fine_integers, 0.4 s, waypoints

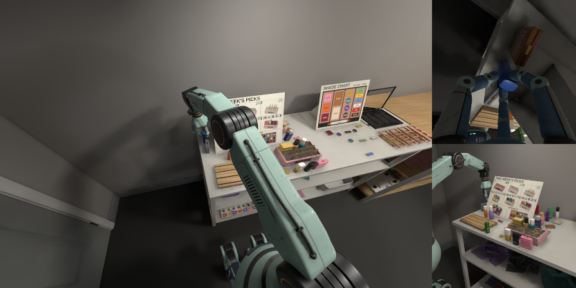R 640 116 78, -1 -14 -99, -3 -99 14, 23, tips 0 -19 147, 18 9 148, -17 9 148. Base. Camera 48 191 693, 62 -16 -77, -25 -97 0
63961,11564,7822,29991,-505,-88,2282,0,-1898,14696,1765,876,14814,-1741,885,14833,0,0,0

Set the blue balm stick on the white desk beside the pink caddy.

63757,12886,9823,29992,-505,-88,752,0,-1874,14688,1309,766,14708,-1403,799,14737,1,1,0
